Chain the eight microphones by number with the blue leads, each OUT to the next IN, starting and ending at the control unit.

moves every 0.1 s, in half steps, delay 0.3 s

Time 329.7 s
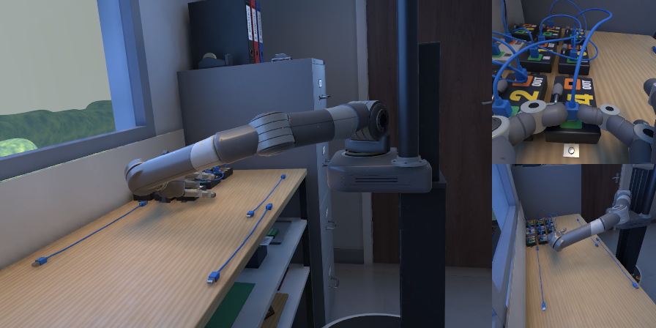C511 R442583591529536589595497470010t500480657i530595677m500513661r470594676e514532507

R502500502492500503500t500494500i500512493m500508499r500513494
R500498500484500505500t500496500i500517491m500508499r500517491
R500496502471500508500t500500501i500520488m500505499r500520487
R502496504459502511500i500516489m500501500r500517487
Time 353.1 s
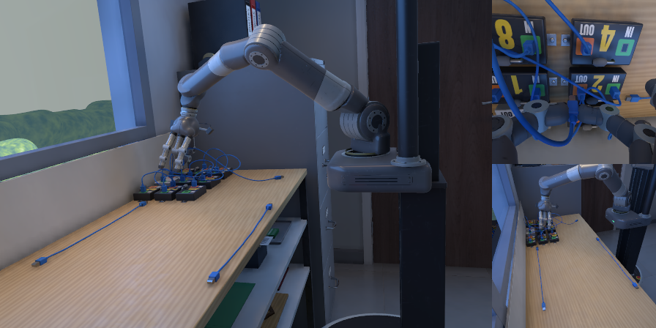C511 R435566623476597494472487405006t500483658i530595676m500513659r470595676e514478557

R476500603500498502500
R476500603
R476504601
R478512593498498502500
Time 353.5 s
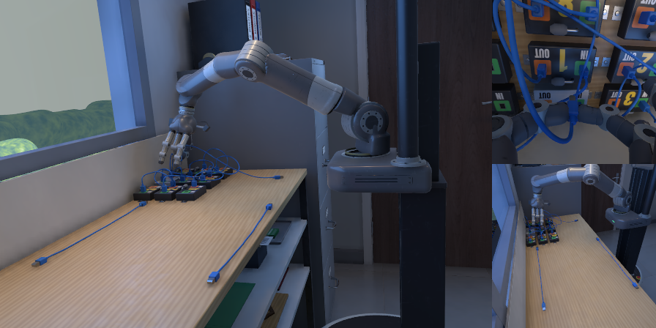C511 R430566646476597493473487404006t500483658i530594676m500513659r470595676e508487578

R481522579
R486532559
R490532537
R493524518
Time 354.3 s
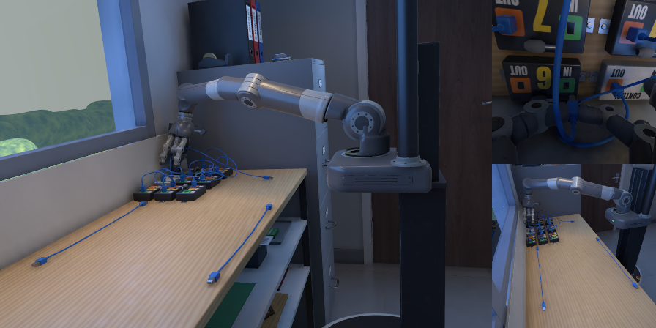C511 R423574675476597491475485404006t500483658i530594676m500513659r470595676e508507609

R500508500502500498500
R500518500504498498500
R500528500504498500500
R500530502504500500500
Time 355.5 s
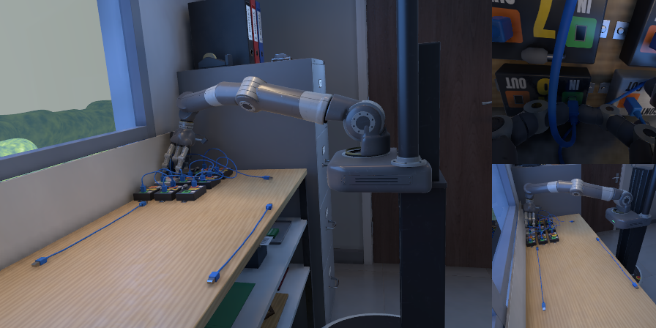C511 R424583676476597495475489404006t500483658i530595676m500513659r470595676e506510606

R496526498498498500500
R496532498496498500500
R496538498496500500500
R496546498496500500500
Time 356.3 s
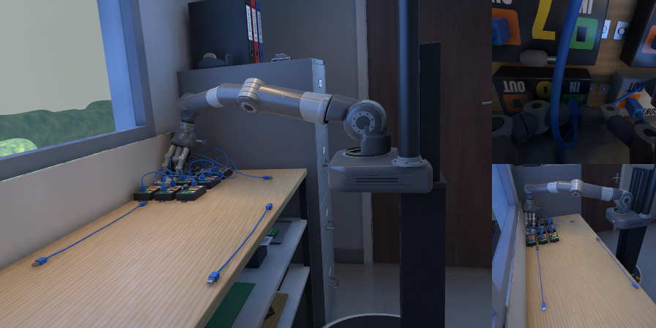C511 R424585676474596490475484404006t500484657i530597675m500513659r470595676e508512611

hold
hold
R496522498t500521486i500499501m500465474r500501500
R496510498t500512492i500508496m500477485r500511494
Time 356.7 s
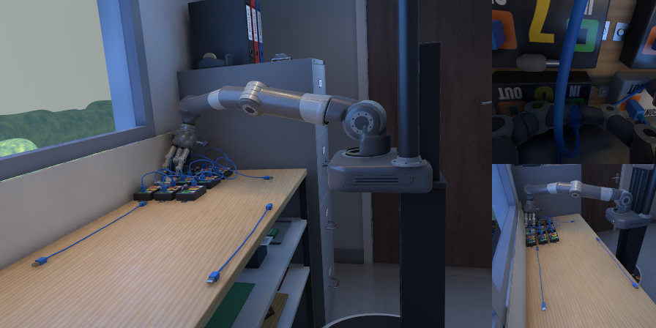C511 R424586676474596487475480405005t500485656i530597675m500513659r470595676e508514613

R496508498t500499499i500521488m500497497r500517491
R494506498t500493502m500508501r500522487
R494496498508500501500t500493502i500517488m500509502r500519487
R496488498t500493502i500516487m500509502r500513490
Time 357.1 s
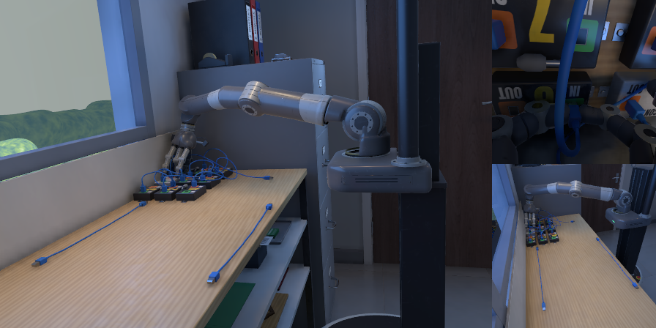C511 R424586675475596487476481405006t500484656i530601673m500513659r470601673e508513612

R498480498506502500500t500494502i500513488m500504501
R500474500506502500500t500498500i500505495m500501500
R498480500504502500500t500501500i500498501m500499500
R496488500t500501500i500501499
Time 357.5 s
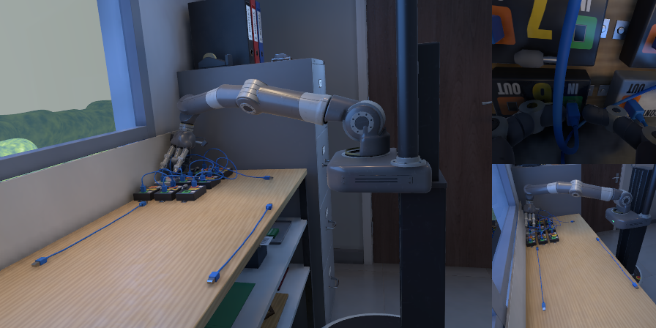C511 R423584675475596491476485404022t500477658i530625656m500522660r470623659e507510608

R498494500502500500500t500501500m500499500
hold
Ri500503497
hold
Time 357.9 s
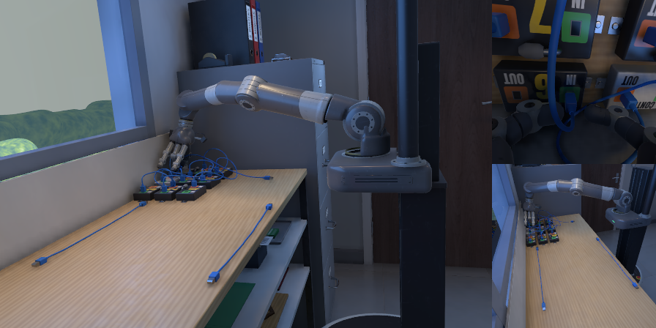C511 R423580675475597494474487404022t500476658i530622659m500522660r470623658e507508606

hold
hold
Rt500505500i500502498m500495500
R500502502
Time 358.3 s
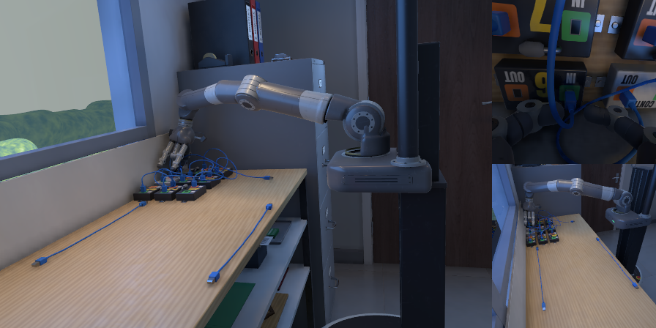C511 R423580675475597494475488404022t500476658i530623659m500521660r470623658e507508606

Rm500495500
Rt500504500m500495500
Rm500495500
Rt500498500m500495500
Rm500495500
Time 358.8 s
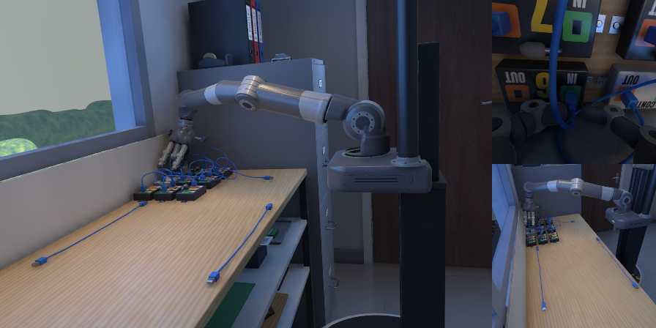C511 R423581675475597494475488404012t500481658i530622660m500516660r470623658e507509606

Rt500500499m500499500
Rt500504498i500502498m500496497r500500499
R500502500t500505498i500500499m500496497r500499501
Rt500504499i500499500r500498501
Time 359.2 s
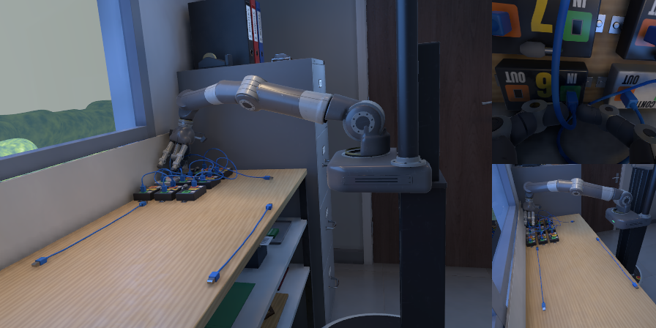C511 R423580675475597494475488404007t500480658i530622660m500511660r470623658e507508606

Rt500504499m500495498r500499500
Ri500501499m500494497r500499501
Rt500505498m500493497r500495504
Rm500492496r500494505
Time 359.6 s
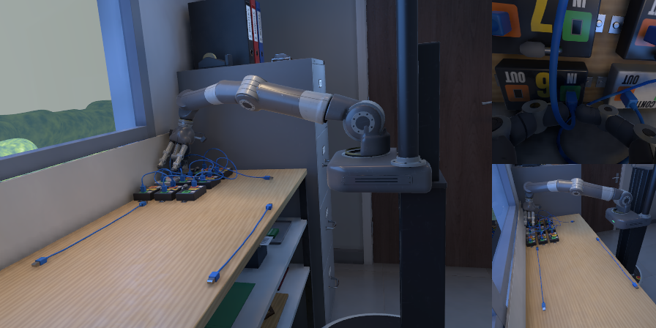C511 R423580675475597494475488404006t500482658i530617664m500511660r470620661e507508606

Rt500506498r500497502
Rt500506497m500491495r500498501
Rm500490495r500498501
Rt500507497i500503497m500489494
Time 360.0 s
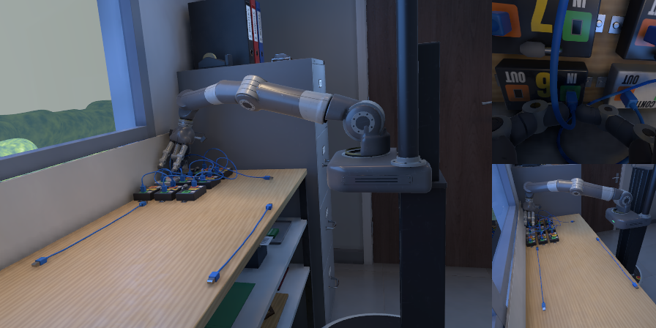C511 R423580675475597494475488404006t500482658i530615665m500511660r470615665e507508606

Rt500507496
R500506500t500508496m500488493
R500510500
R500518500t500509495i500505496m500486492r500499501
R500526500
R500532500i500504497m500485491r500498502
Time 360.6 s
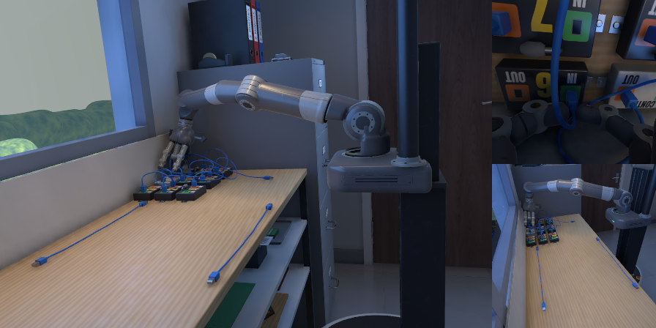C511 R423580675474597494475488404006t500482658i530613667m500511660r470614665e507508606

R500538500
R500540500t500510495m500483491r500498501
R502538498
R502542498
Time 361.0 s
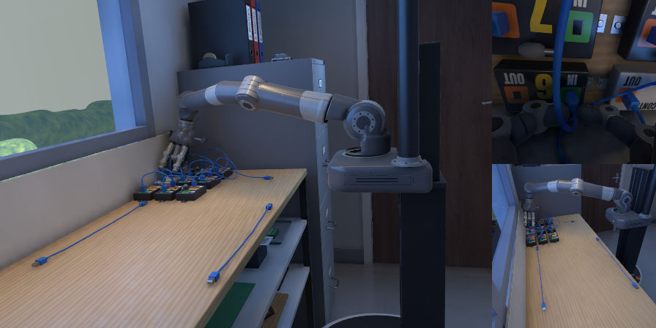C511 R422583675474596495475488404007t500482657i530614666m500512658r470612667e506509606

R502542498t500512495i500501499m500482492r500499501
hold
R502540500t500513494m500480492r500498502
hold
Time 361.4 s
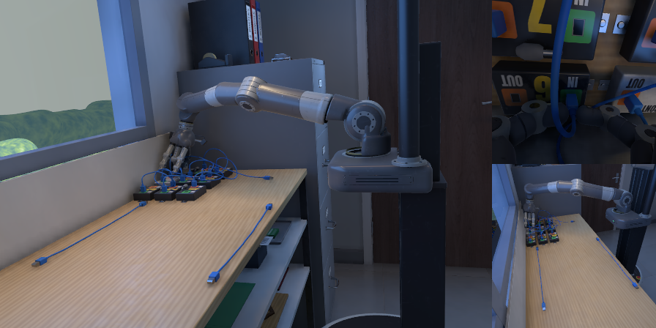C511 R422583675474596495475488404007t500482656i530614666m500512656r470611668e506510606

Rt500514494i500503498m500479491r500499500
Rr500501499
Rt500515493i500502498m500478490r500500499
Rm500477490r500497501
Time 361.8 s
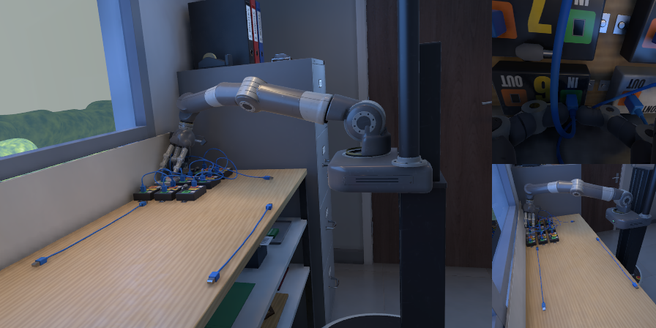C511 R422583675474596495475488404007t500482656i530612667m500512656r470609669e506510606

R502534498t500514494i500502499m500479491r500498501
R502520498t500505497i500507495m500491497r500505497
R502512500t500493502m500508502r500514490
R502510500498500498500t500487502i500507494m500517504r500516488
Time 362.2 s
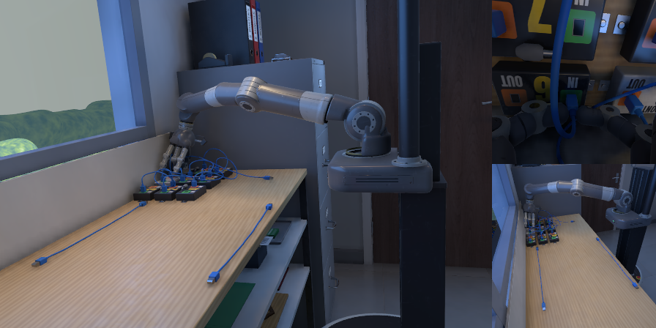C511 R422583675474596495475488404007t500482657i530612667m500512656r470607669e506510606

R502504500t500485502i500506494m500520504r500511491
R500490500t500490500i500507494m500513502r500506495
R502476500t500496500m500505500
R504464500500498500500
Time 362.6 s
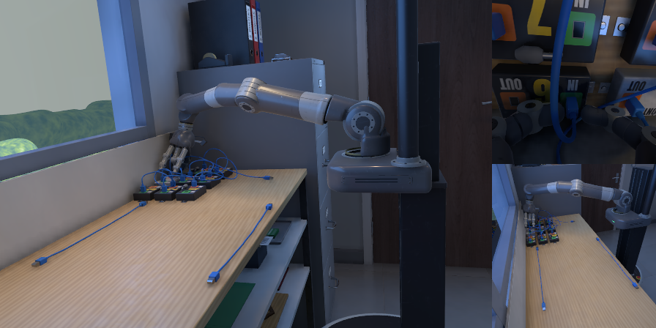C511 R422584675475597494474488404030t500472658i530619662m500525660r470622659e506510606

R508452497500492500500m500499500
R519440491500482500500
R533440486500468502500
R549452481500452502500
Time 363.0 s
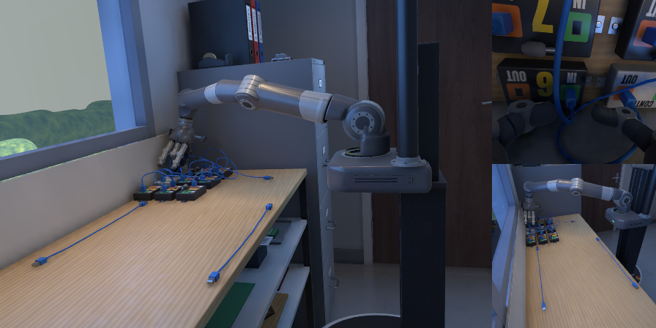C511 R423577675475597494477488403039t500468658i530625657m500530660r470625657e507506606

R566466476502436502500
R578482471502424502500
R584494467500418502500
R588500467498416502500
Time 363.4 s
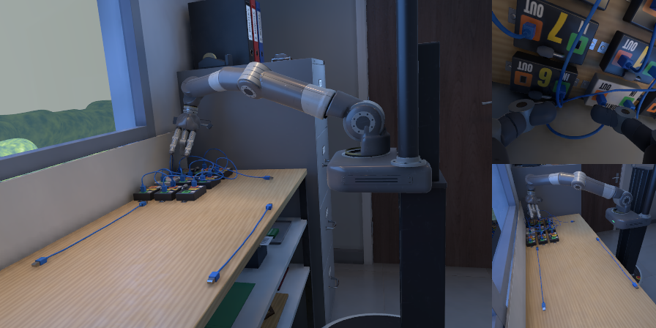C511 R434566671477596486513489401039t500468658i530625657m500530660r470625657e511495602

R588502467498414502500e509472481
R588502465498414502500
R588502465498414500500
R588502467498414500500
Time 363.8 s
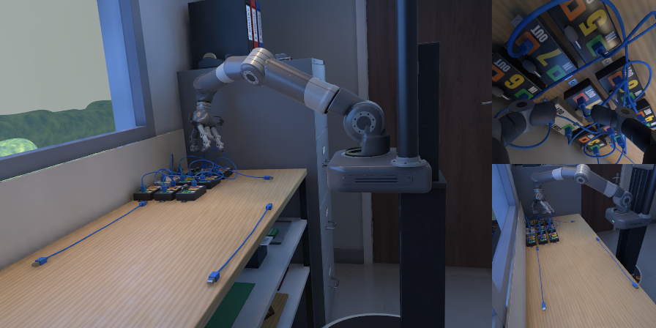C511 R453565663487596475569491429038t500468658i530625657m500530660r470625657e514486597

R588500469498414500500
R586500467496414500500
R586502467496414498500
R586500467498414498500
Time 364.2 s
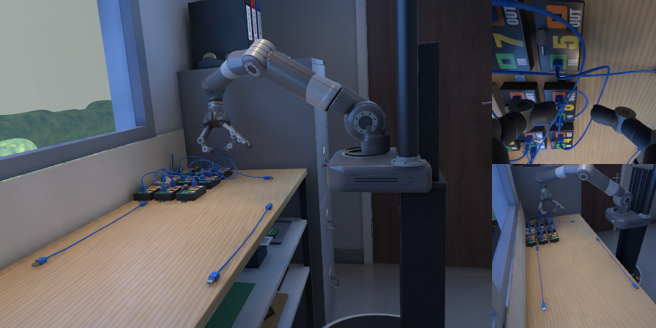C511 R473565656503596471599492486038t500468658i530625657m500530660r470625657e515479590

R586502467498416498500e521462447
R584510469496416498500e527460450
R582524471496418496500e523468445
R574548473498426496500e516480443
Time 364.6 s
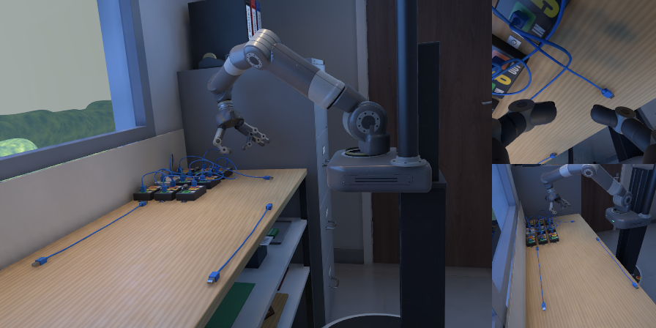C511 R492565648521595476587493549038t500468658i530625657m500530660r470625657e519472579

R564566474500434496500e503496446
R551572481500448496500e489512455
R537568488500464498500e484516469
R520548493502480498500
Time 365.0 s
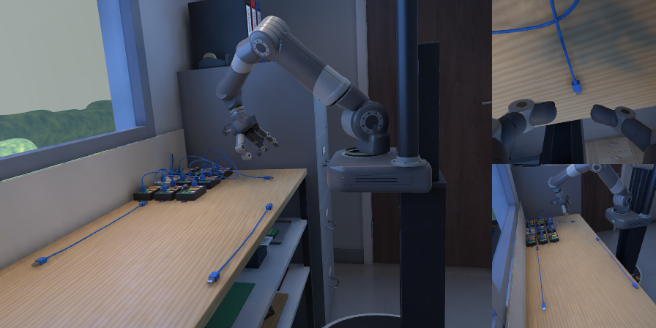C511 R508575642532594489546495589038t500468658i530625657m500530660r470625657e522467568

R510526497502492498500
R502512498
R500504500
hold
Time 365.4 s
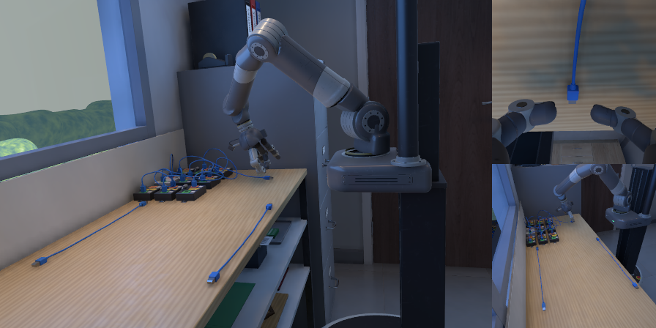C511 R514586640535594496529494596038t500468658i530625657m500530660r470625657e519470564

hold
R500510502t500505500m500495500
R500522502
R502528502t500505500m500495500
R502530502500502502500t500504500m500495500
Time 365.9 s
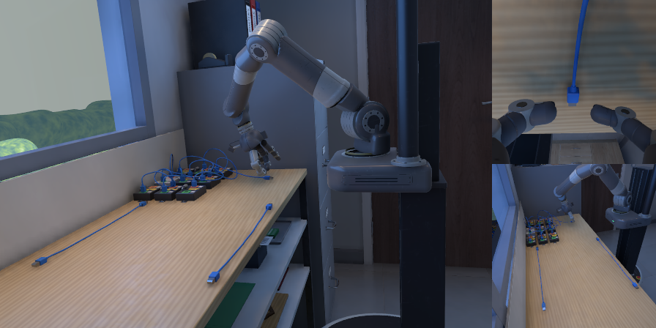C511 R514586640535594496529494595038t500468658i530625657m500529660r470625657e519471564

R502524502m500495500
R500514500t500503499m500495500
Rt500503500m500495500
R500506502m500495500
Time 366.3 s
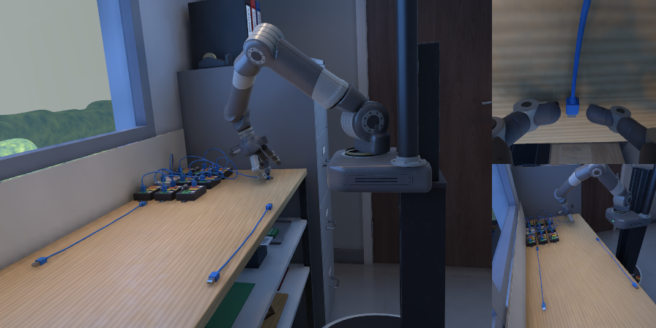C511 R514593641534594495530494595026t500473658i530625657m500523660r470625657e516473566

Rt500503501m500495500
Rt500503501m500495500
Rt500504501m500495500
Rt500499501m500499500
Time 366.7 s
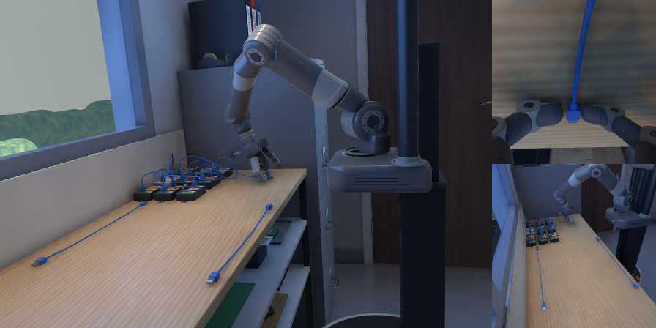C511 R514593640534594495530495595018t500476657i530625657m500517660r470625657e516473566

Rt500507497i500498502m500487492r500496503
Rt500515492i500495505m500476483r500494506
Rt500521488i500491508m500469475r500492506
R500496500t500519490m500470477r500492506
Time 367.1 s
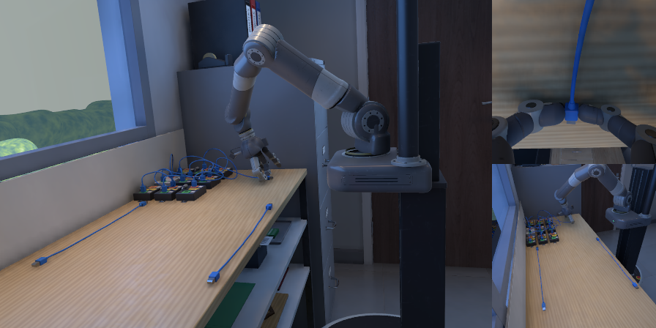C511 R514593640534594495530495595013t500478657i530625657m500514660r470625657e516473566

R498486498500502500500t500520489m500468476r500490508
R489472491500508502500i500492506m500467476r500495504
R475460482501516508500t500519490i500492506m500468477r500498501
R454454467505530514500t500516492i500492506m500472481r500496502
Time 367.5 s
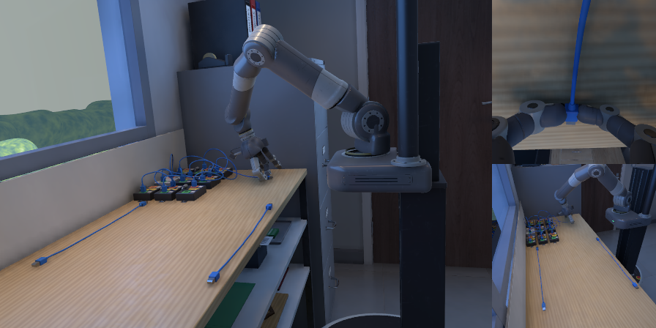C511 R514593641534594496530494595009t500480656i530620662m500513659r470612667e517473565

R437452452509542521500t500513494i500492505m500477485r500497502
R421452443515550523500t500515493m500474482r500494503
R416454439518556525500t500517491i500498501m500471479
R414456434521558523500t500519489i500496502m500468475r500498501e539484424
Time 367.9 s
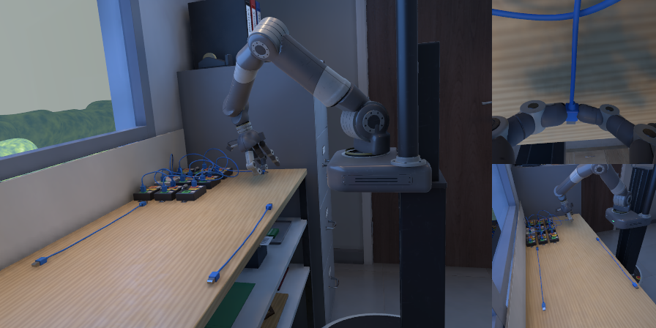C511 R504582634522597494551494586009t500480656i530608670m500513660r470607671e524466560

R414458436523556521500t500520488i500495503m500467474r500496502e533496416
R418466441529550522500e534504412
R427476445535546520500i500496502r500497501
R437488452539540518500i500498500r500498501
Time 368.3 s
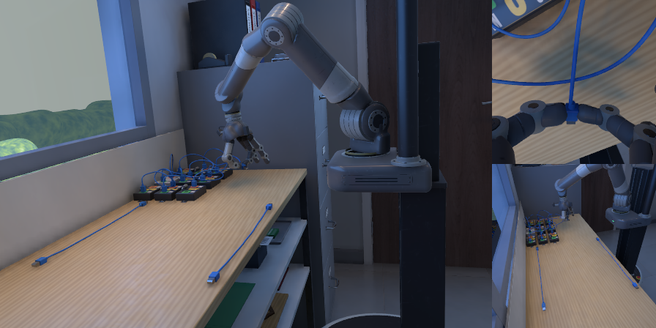C511 R487574622506600502580494559009t500480656i530604672m500513660r470603673e532462543

R439496456543534517500i500499500r500498501
R444498460545528513500i500498501r500497501
R450500463543526511500i500496502
R452502465544526509500
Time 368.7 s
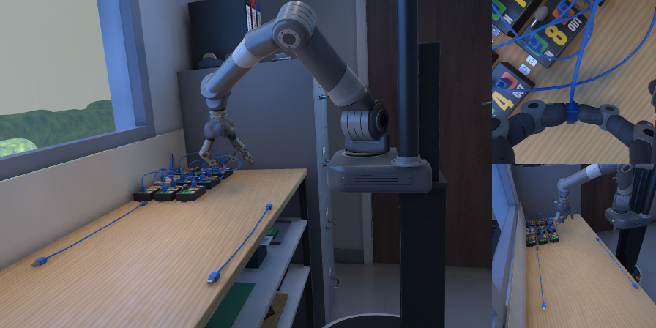C511 R471569611497596529596495528009t500480656i530599675m500513660r470598675e535472519

R454502467544526505500
R454502467542526503500
R452504467542526501500
R448508465546528497500
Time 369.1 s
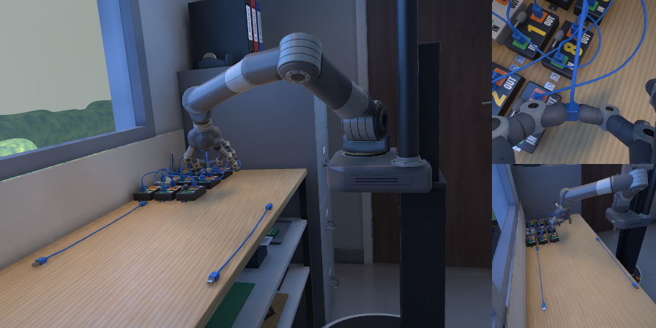C511 R459568603500580560600496506009t500480656i530596676m500513660r470595676e533499498

R448514465546528495500
R454524469540526495500
R465528478530520494500
R479526489518512495500
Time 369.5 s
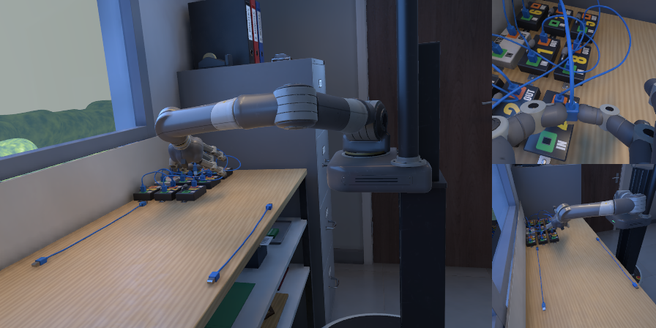C511 R448569596515556582599497484009t500480656i530595676m500513660r470595676e525526496

R490518497508506499500
R498508500t500519489i500499500r500499501
R500502500500500500500t500516492i500497501m500471479r500496502
R502500500t500513494i500494502m500476484r500493503
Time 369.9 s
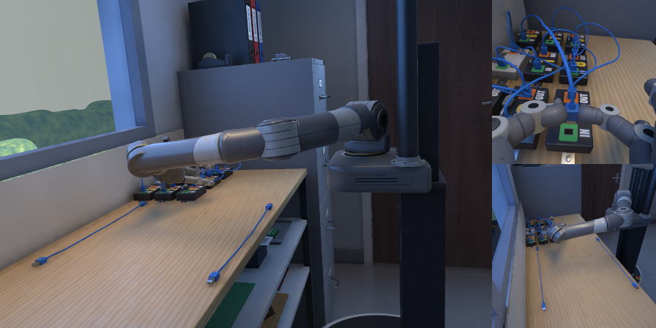C511 R442574591528537588596498471009t500480656i530595676m500513660r470595676e517537504

Rt500510496i500493503m500481488
R500502502t500508497i500497501m500483490r500497501
R500510502498502500500i500502499r500502499
R500520502
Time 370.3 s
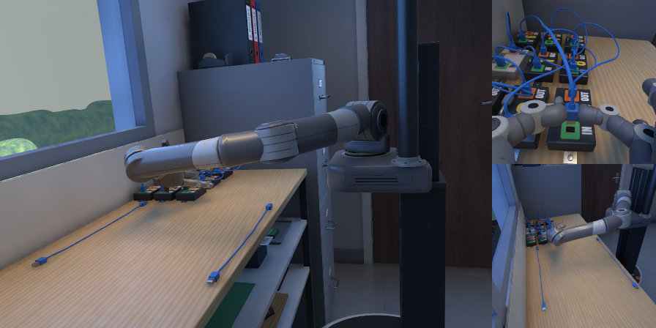C511 R442574591529537588595498470009t500480656i530590678m500513660r470590678e517538504

R502528502498500500500i500504498m500483489r500504498
R502530500498500500500
R500524500
R500518502
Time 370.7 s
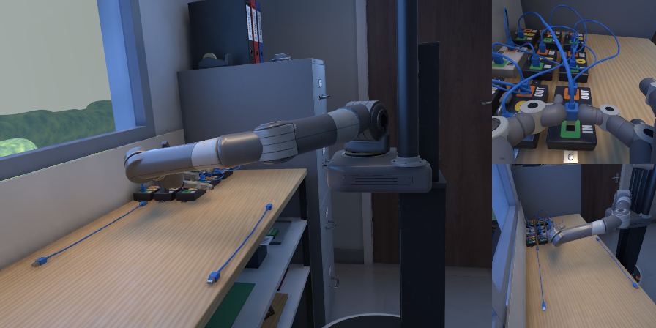C511 R442578592529538588595497469010t500480657i530591678m500513660r470591678e516539505

R500512500
R500512500t500511495i500501500m500480487r500501500
Rt500513493m500477484
Rt500515492i500501500m500474481
